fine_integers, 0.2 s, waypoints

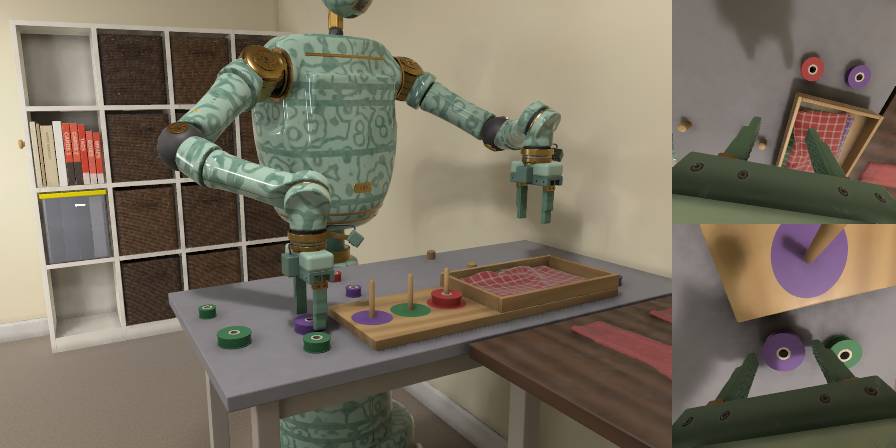R 434 -392 808, 0 -1 -100, 97 -25 0, 75. L 517 187 919, -1 0 -100, 97 -24 0, 62. Base. Camera 1181 -948 1155, -75 63 -20, 64 77 -2
43392,-39190,80781,24812,19199,-135,7489,51670,18664,91871,24747,19346,-114,6192,0,0,0

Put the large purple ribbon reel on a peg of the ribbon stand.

43318,-39184,79952,24769,19165,-130,7489,51689,18682,91854,24752,19348,-135,6192,1,0,1
